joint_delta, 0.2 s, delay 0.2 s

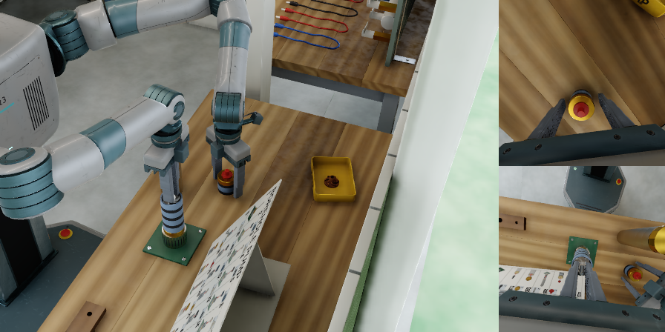R joints 110 14 -100 104 -72 80 -99, 522 22 175, 0 0 -100, -11 99 0, 16. L joints 106 44 -121 114 -88 67 133, 547 247 21, 0 0 -100, 92 -40 0, 79. Torso joints 586. Base. Camera 1119 -796 1221, -32 65 -69, 89 46 2

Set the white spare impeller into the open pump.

R499500500500499499500485 L494500498500492495503500 B500500500
